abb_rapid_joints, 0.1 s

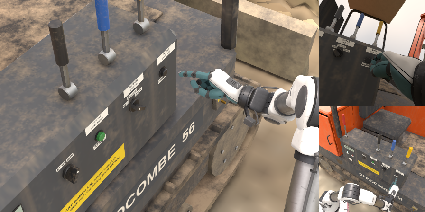R joints 122 34 16 111 -77 -70 48, 295 -720 1062, 71 -38 -59, 33 -56 76, 0, tips 33 78 94, 28 110 122, 6 40 64, -10 38 59. Camera 575 276 2094, -12 -68 -73, -98 19 -1
MoveAbsJ [122.1,33.6,16.5,111.3,-77.5,-69.9,48.3], vmax, fine, tool0;
g_MoveTo 0.0;
Set_thumb [32.8,78.0,94.4];
Set_index [28.4,110.3,121.6];
Set_middle [5.5,40.5,63.6];
Set_ring [-10.1,37.8,59.0];

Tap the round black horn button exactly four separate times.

MoveAbsJ [121.9,33.6,17.1,111.6,-76.9,-69.2,47.9], vmax, fine, tool0;
Set_thumb [32.4,78.4,94.9];
Set_index [28.5,110.1,121.7];
Set_middle [5.5,40.4,64.0];
Set_ring [-9.9,37.0,59.5];
